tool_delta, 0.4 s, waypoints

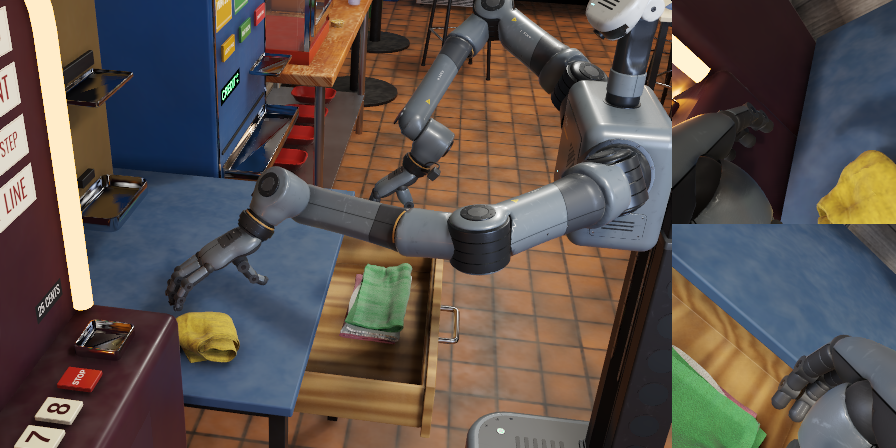R 160 898 1648, 12 99 -1, -99 12 9, 38, tips 17 19 123, 26 74 125, 6 74 124, -15 74 121. L -181 808 1198, -4 100 -3, 90 5 43, 96, tips 17 37 106, 32 -130 106, 6 -131 108, -20 -130 105. Base. Camera 1705, 2 48 88, 100 -3 0

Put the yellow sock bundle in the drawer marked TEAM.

R500500500500500500499t500500500i500501500m500500500r500500500 L505498512499500500500t500488509i499507505m500505503r501507507
